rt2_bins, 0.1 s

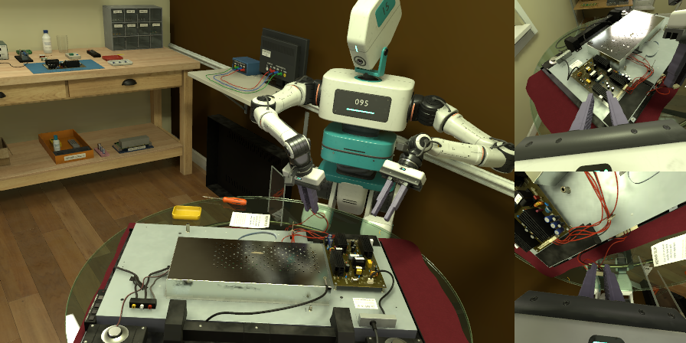R 496 -63 136, -34 19 -92, -30 -95 -8, 17. L 532 160 189, 66 -25 -71, -35 -94 1, 31. Base. Camera 1865 216 888, -86 -30 -42, -36 93 6

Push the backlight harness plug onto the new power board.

0 129 130 129 129 133 113 237 123 117 126 124 123 116 194 128 128 128
